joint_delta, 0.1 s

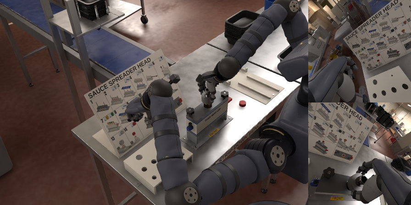R joints 145 0 -107 105 109 -82 118, 402 64 195, 0 2 -100, 92 -40 0, 44, tips 15 16 124, 24 74 125, 7 76 125, -10 43 56, -22 42 51. L joints 141 75 -106 113 90 -89 41, 460 365 248, 0 0 -100, -100 -9 0, 29, tips 16 -16 107, 16 -78 108, 6 -43 74, -10 -40 66, -22 -39 60. Torso joints 624. Base. Camera -195 908 1070, 55 -51 -66, -73 -68 -9

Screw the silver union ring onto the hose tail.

R404439550380541287726485t501522496i498489498m500489497r500499500l501499500 L499501499501499502500501t500501500i500500500m499499500r500500500l500500499 T501 B500500500
